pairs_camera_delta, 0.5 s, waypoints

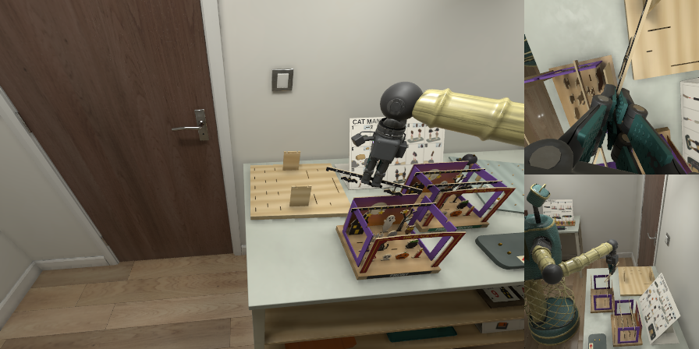R 322 12 683, 0 79 62, 40 -57 72, 3. Base. Camera 672, 0 -79 -61

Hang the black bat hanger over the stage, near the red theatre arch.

position x=+72 y=+62 z=-74 rotation rx=-0.8 ry=-21.2 rz=-17.2 grip=-3 | base forward=+0 left=+0 turn_left=+0.0
